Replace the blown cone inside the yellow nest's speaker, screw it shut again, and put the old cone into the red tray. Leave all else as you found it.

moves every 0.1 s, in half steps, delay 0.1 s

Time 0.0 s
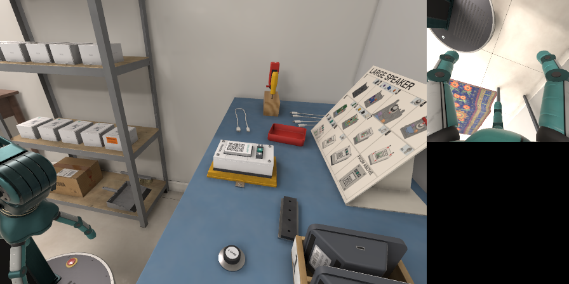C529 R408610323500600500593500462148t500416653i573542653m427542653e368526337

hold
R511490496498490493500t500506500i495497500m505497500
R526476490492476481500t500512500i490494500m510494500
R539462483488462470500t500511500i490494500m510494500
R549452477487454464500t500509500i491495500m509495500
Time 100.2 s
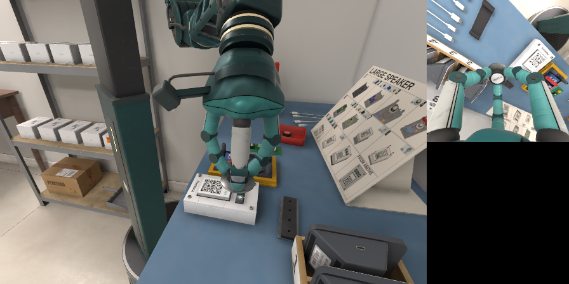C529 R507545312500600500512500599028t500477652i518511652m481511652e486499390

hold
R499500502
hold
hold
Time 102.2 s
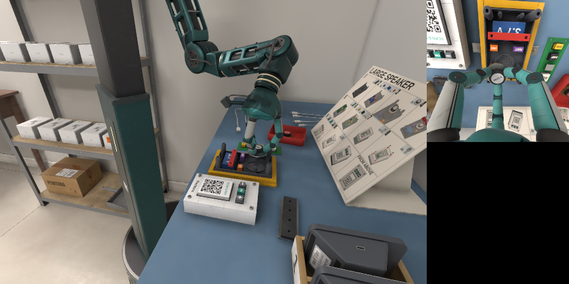C529 R529574379500600500567500575027t500478652i518511653m481511652e489523433

R502542507t500509496i488492494m512492494
R502534501t500508497i489493495m511493495
R501520498t500509496i488492494m512492494
Rt500506498i491494496m509494496
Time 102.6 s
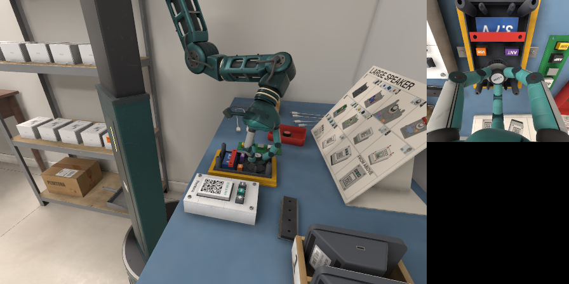C529 R530584382500600500569501573027t500478652i518511653m481511652e489524434

Ri491494496
Ri491494496
Rt500507497i491494496
hold
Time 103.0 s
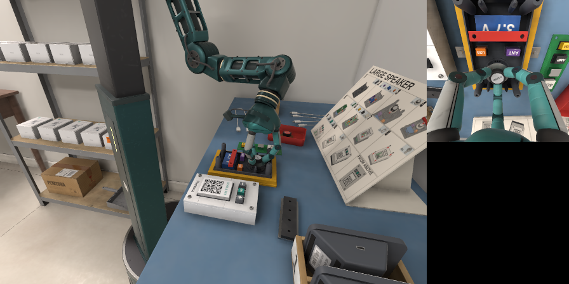C529 R530585382500600500569500573027t500477652i518511653m481511652e489523434

hold
R500504500
R500510500
R500512500
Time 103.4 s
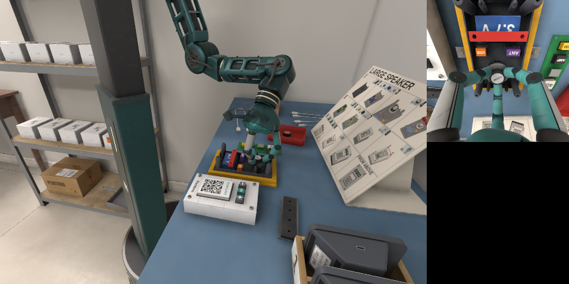C529 R530585382500600500568500573027t500477652i518511653m481511652e489523434

R500510500
R500506500
R500506500
R500506500
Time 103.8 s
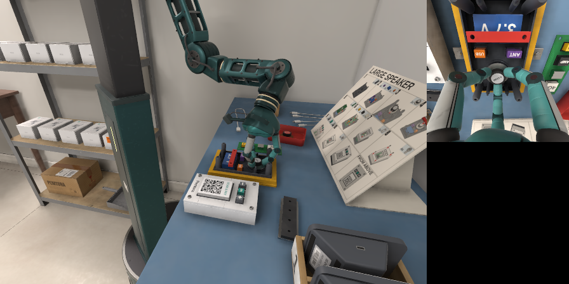C529 R530587382500600500569500573027t500477652i518511653m481511652e489523434

R500506500
R500504500
R500504500
hold
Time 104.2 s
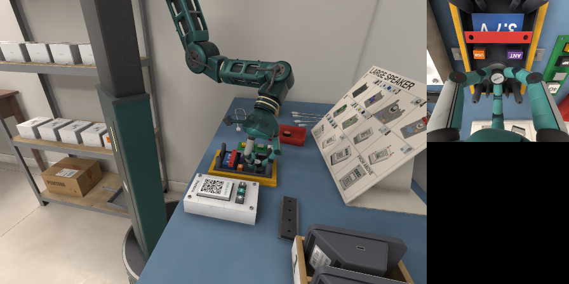C529 R530588382500600500568500573027t500478652i519511653m481511652e490523434

hold
Rt500505498i493495497m507496497
Rt500502499i497498499m503498499
Rt500499500i501500500m499500500
Rt500499500i501501500m499501500
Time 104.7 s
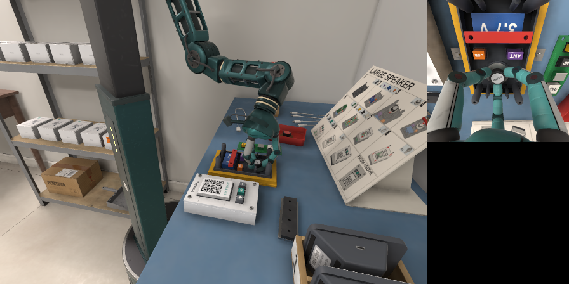C529 R530589382500600500568500573028t500477652i519511653m481511652e490523434

Rt500498500i502501500m498501500
Rt500498500i502501500m498501500
Rt500497500i502501500m498501500
Rt500499500i503502500m498501500
Rm498501500
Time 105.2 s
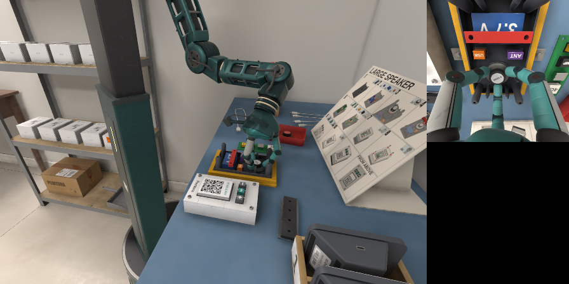C529 R530589382500600500568500573035t500473652i522512653m478513653e490523434

hold
Rt500499500
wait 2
R499490502t500495500i504503499m495503500
R497476500t500489500i509505499m490506500
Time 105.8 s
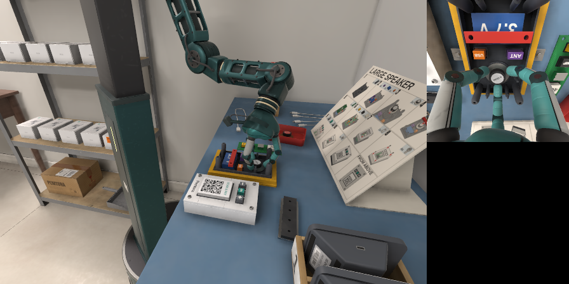C529 R530589382500600500568500573039t500472652i524514653m476514653e490523434

R492464501500500497500t500488501i511506500m489506500
R482460504501500493500t500492500
R465466508497500488500
R456474511497502485500
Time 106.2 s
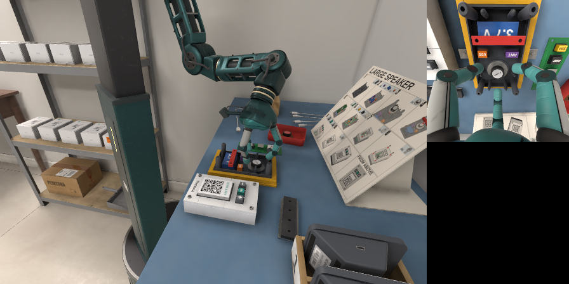C529 R528581382504600499568498573063t500460653i534520653m466520653e487525435

R459482511497502485500
R468488508499500489500
R483494505499500494500
hold
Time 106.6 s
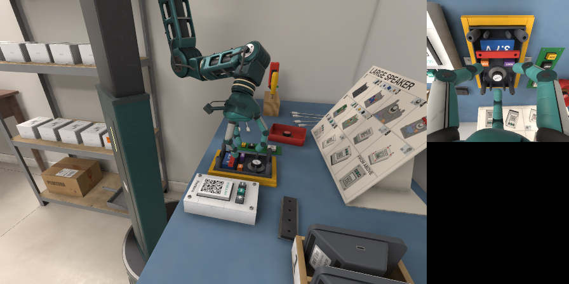C529 R520577384513599497569493572064t500460652i535520653m465520653e476528442

hold
hold
Rt500488500i510506500m490506500
Rt500475500i520512500m480512500
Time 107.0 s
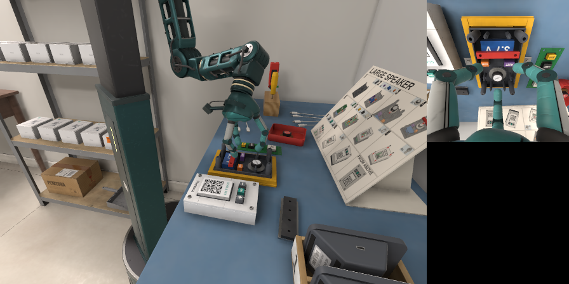C529 R520577384513599497569493572065t500460652i535520653m465520653e475528442

Ri520512500m480512500
hold
hold
hold
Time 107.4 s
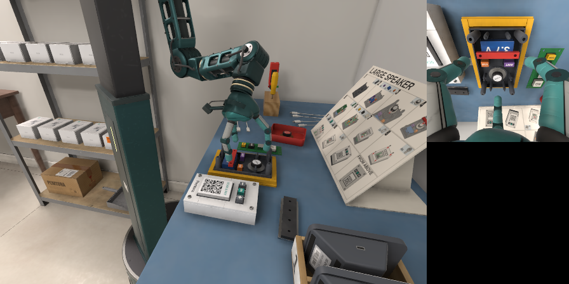C529 R520577384513599497569493572112t500436652i555532653m445532653e475528442

hold
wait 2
R499518502
R499536502498498499500
R499540502
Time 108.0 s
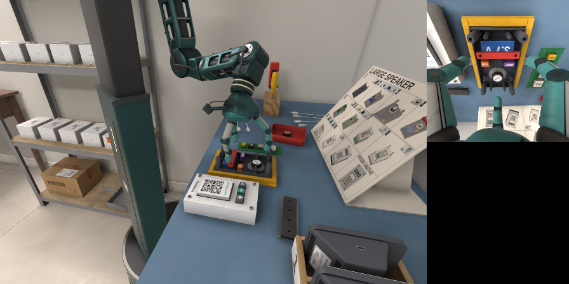C529 R520579384513599497569493572114t500435652i556533653m444533653e475528442

R499530502
R499516502
hold
hold
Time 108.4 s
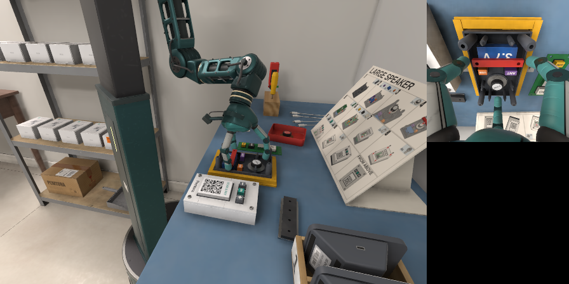C529 R520585385514599497568493573114t500435652i556533653m444533653e474529443

R500500500
Rt500507500i499499499m502499499
Rt500509500i494497499m506496499
Ri490494500m510494500
Rt500501500i495497500m505497500
Rt500495500i500500501m505497500
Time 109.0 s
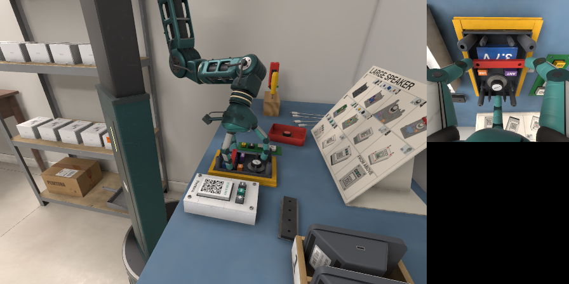C529 R520585385514599496568493573102t500442652i552530652m449529652e474529443

Rt500501500i494496500m505497500
Rt500509500i487492499m512493499
Rt500516500i479488498m518490498
Ri481489498
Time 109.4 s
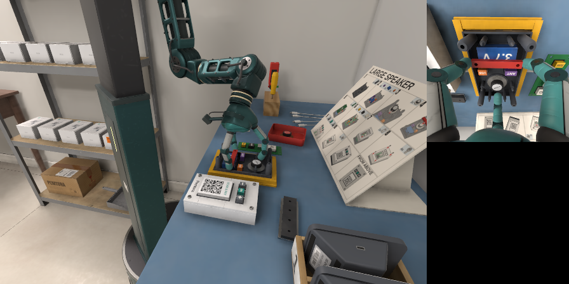C529 R520585385514599496568493573095t500440652i549528652m456525652e474529443

Rt500519499i479488497m512493498
Rt500515499i483490498m503498500
Rt500512499i487492499m496502501
Rt500509500i490494500m492505502
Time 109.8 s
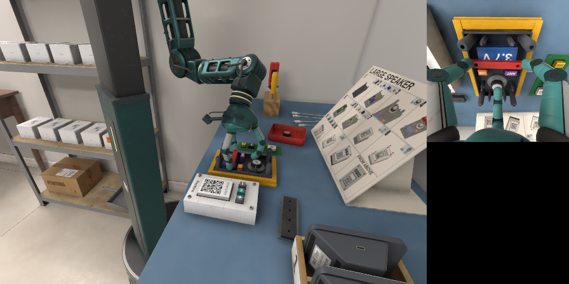C529 R520585385514599496568493573081t500441653i548528652m472516650e474529443

R500498500t500507500i492495500m490506502
R500486500t500506500i493496500m492505501
R504476498t500505500i493496500m494504501
R524478496500498500500t500507500i491494500m499501500
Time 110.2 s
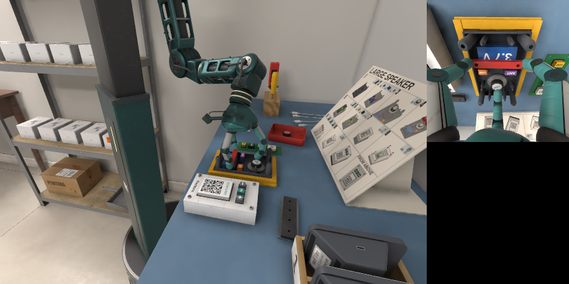C529 R520584385514599497568493573090t500441652i549528653m462522652e474529443

R546486490t500511500i486491499m505497499
R558494487500498500500t500515499i480488497m512493497
R561498487500496500500t500517499i478487497m512493497
R553502488t500515499i481489498m506497499
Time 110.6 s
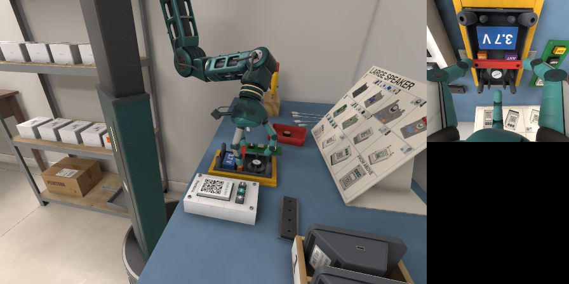C529 R528581383514599497567493574087t500442652i549528653m465520651e480527439

R537506491500498497500t500511500i486491499m497502501
R520504498t500509500i489493499m492504502
Rt500507500i491494500m491505502
R500500500t500506500i492495500m493504501
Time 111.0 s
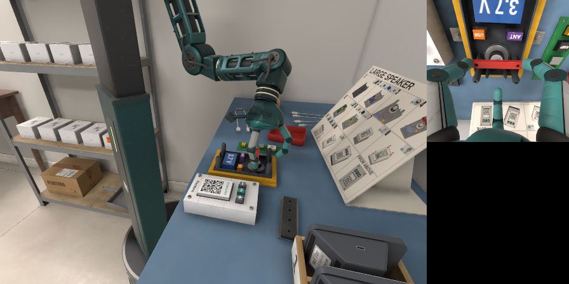C529 R536582381515599497566493575085t500441652i549528653m468519651e486525436

Rt500505500i493496500m494503501
Rt500507500i491494500m498501500
Rt500510500i486492499m504498499
Rt500515499i481489498m510494498
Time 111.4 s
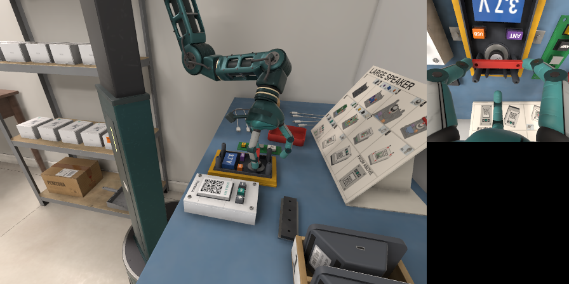C529 R536582381515599497566492575091t500441652i549528653m460523652e486525436

Rt500516499i479488497m512493498
Rt500514499i482489498m505497499
R498502499500502500500t500511500i486492499m498501501
R500506497498502499500t500508500i489493499m493504501
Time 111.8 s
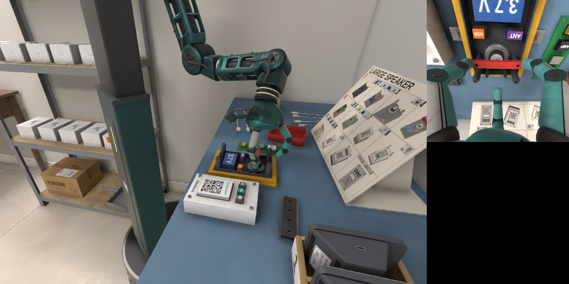C529 R536582381515599497566492575082t500442652i548528653m471517650e486525436

R500506497498502499500t500507500i491494499m492505501
R500506500t500506500i492495500m493504501
R500508500t500505500i493496500m494503501
R500508500t500506500i491495500m498501500
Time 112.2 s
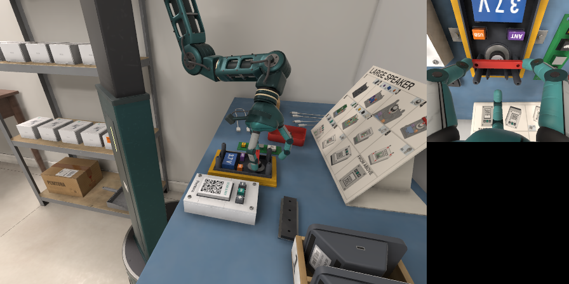C529 R536583381516599496567493574089t500441652i549528653m463521652e486525436

R500508500t500510500i487492499m504498499
R500508500t500514499i482489498m510494498
Rt500516499i480488497m511494498
Rt500514499i482489498m506497499
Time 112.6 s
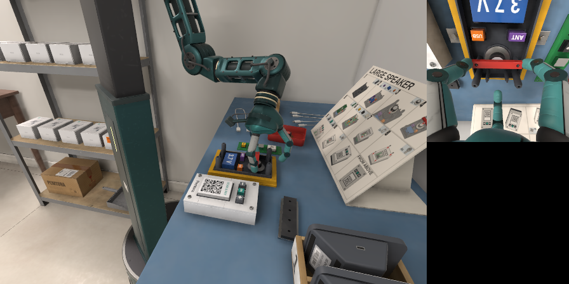C529 R536585381515599496567493574087t500442652i549528653m464521651e486525436

R500500500t500510500i486492499m498501501
Rt500508500i489493499m493504501
Rt500506500i492495500m495503501
Rt500502500i497498500m501499500
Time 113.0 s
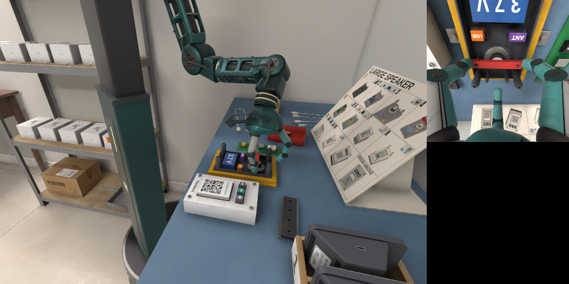C529 R536585380516599496567493574085t500442652i549528652m467519651e486525436

Rt500499500i501500500m504497499
Rm503498499
Rt500499500i501501500m501500499
Rt500498500i502501500m498501500
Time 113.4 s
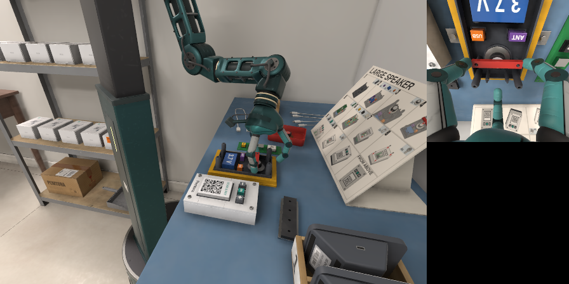C529 R536585380516599496567493574087t500440652i550529652m469518650e486525436

Rt500495500i505503500m493504501
Rt500490500i509505500m483510502
Rt500494500i507504500m479512502
Rt500499500i502501500m483510501
Rt500503500i498499500
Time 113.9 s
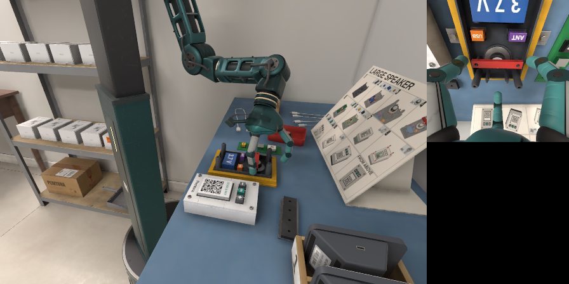C529 R536585380516599496567493574109t500431652i558533653m454526653e486525436

Rt500504500
hold
hold
hold
R500486500
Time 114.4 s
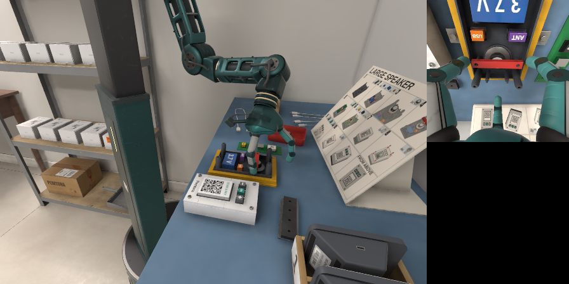C529 R536585380516599496567493574112t500435652i556532653m445532653e486525436

R500470503
R502454514500494503500
R504448534498488506500
R511460570497476510500
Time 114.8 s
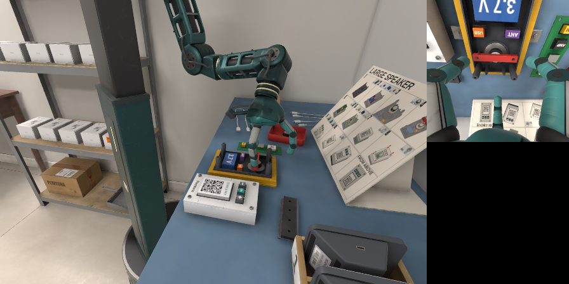C529 R537578382514599496565494576112t500436652i556532653m445532653e486525436

R516480602497466513500
R516498615499460514500
R516510615502458514500
R512522604504460514500
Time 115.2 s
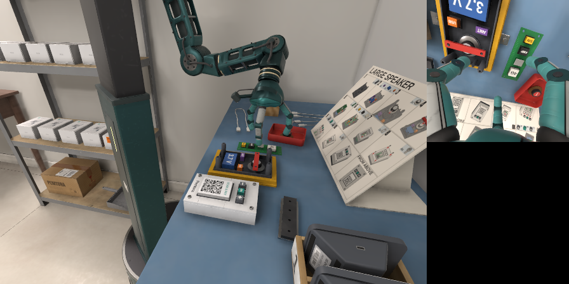C529 R539574403506600496544501590112t500436652i556532653m445532653e484527444

R510530587505464509500
R506538553505478507500
R503540522503490502500
R502526507
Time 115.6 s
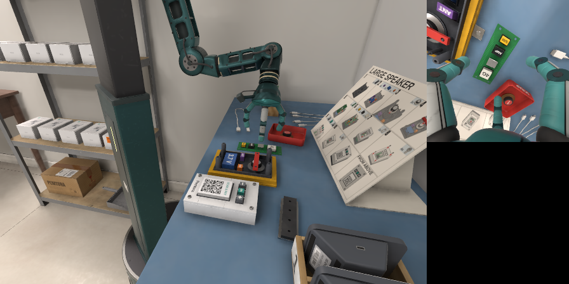C529 R541581419499600499524501597112t500436652i556532653m445532653e481528450

hold
hold
R498500499
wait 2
Rt500520500i481489500m520489500
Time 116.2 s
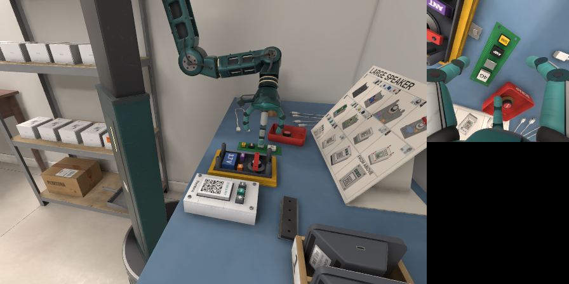C529 R541583419500600500524500597112t500436652i556532653m445532653e481528450

Ri483490502m516491502
Ri490494504m510494504
Ri492495504m508495504
Ri490494502m510494502
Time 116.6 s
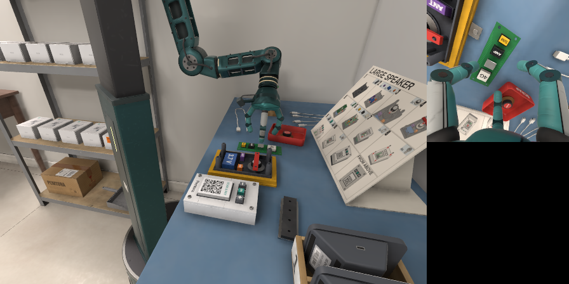C529 R541583419500600500524500597078t500454652i542524655m459524655e481528450

Ri487492501m514492501
Ri486492499m515492499
Ri486492499m514492498
Ri485492498m515491497
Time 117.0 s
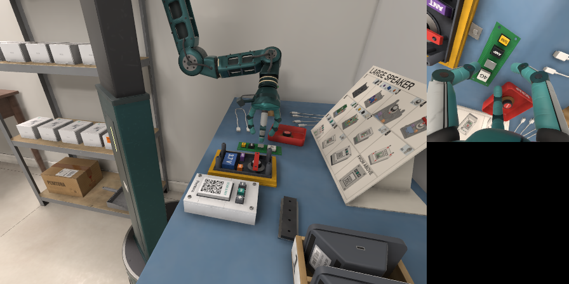C529 R541583419500600500524500597058t500455652i530517657m472516657e481528450

Ri486492497m514492497
Ri486492496m513493497
hold
R500502500
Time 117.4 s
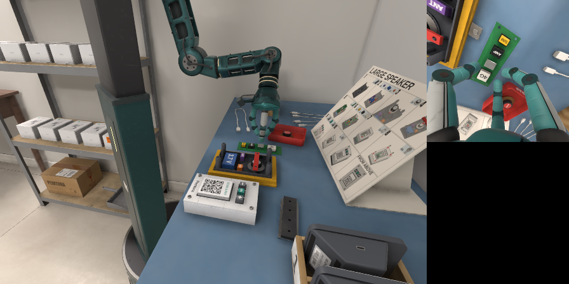C529 R541583419500600500524500597032t500455652i513507654m488507654e481528450

R501518498
R501534498
R501538498
R501532498
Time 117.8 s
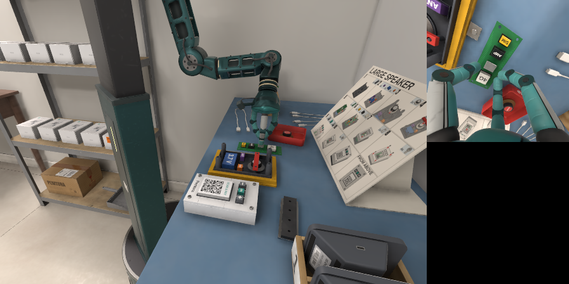C529 R541587419500600500524500597025t500456652i508505652m492504653e481528450

R498524496
R497514495
R498506496
hold
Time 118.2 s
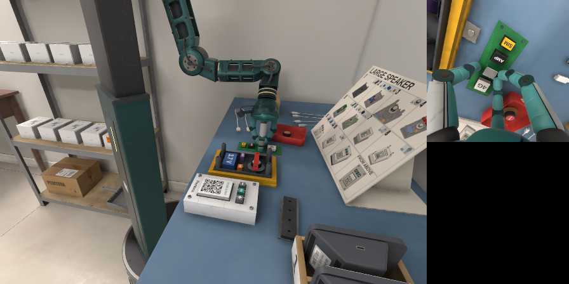C529 R541592418500600500524500597025t500456652i508505652m492504653e481528450

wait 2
Rt500502500i498499500m502499500
Rt500504500i496498500m504498500
Rt500504500
Rt500505500
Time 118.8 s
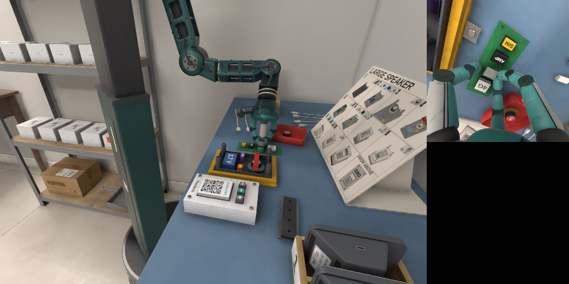C529 R541592418500600500524500597023t500457652i507504653m493504653e481528450

Rt500505500
Rt500505500
Rt500505500
Rt500505500
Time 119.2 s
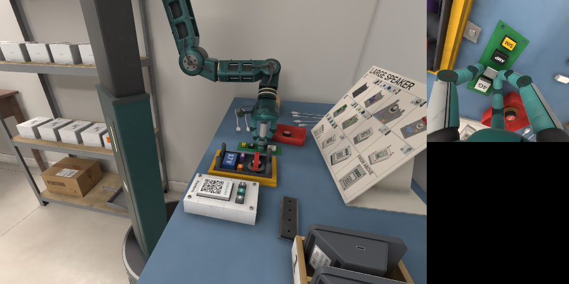C529 R541592418500600500524500597019t500463652i507504654m494504654e481528450

Rt500501500m503498498
Rt500504499i491495495m509495495
Rt500509497i485491490m515491490
Rt500513496i481489487m520489487
Rm519489487
Rt500512496i481489487m519489487
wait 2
R500498500
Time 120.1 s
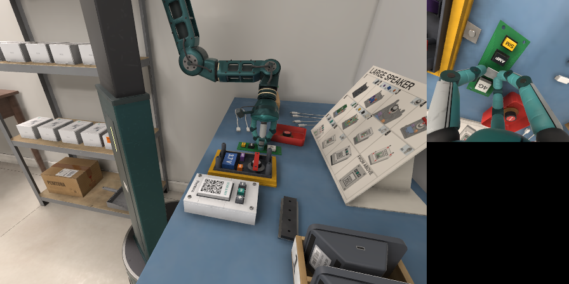C529 R541592418500600500524500597014t500467652i506503653m495503653e481528450

R500492500
R500486500
R500478500
R497460498
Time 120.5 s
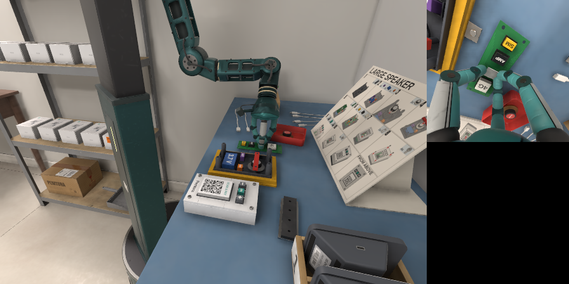C529 R541590418500600500524500597014t500467652i506503653m495503653e481528450

R493440487
R478432463499500502500
R463438437496500502500
R452452422
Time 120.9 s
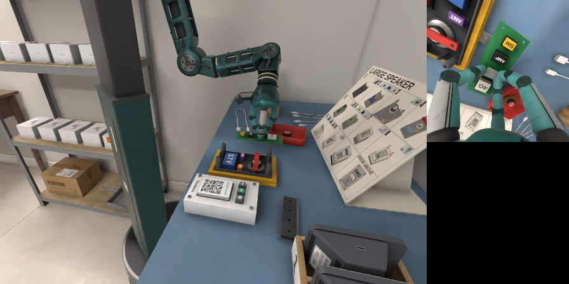C529 R538578413500600499524501597014t500467652i506503653m495503653e480528449

R448466414
R451484413
R458500418500498500500
R468514437502498501500
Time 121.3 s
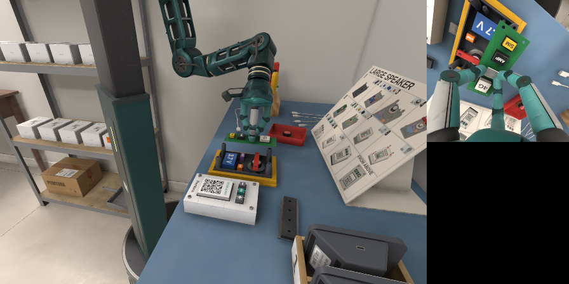C529 R528572395500600499523501597014t500467652i506503653m495503653e477529446

R479524458
R490530480500500500500
R497530495
R499518502
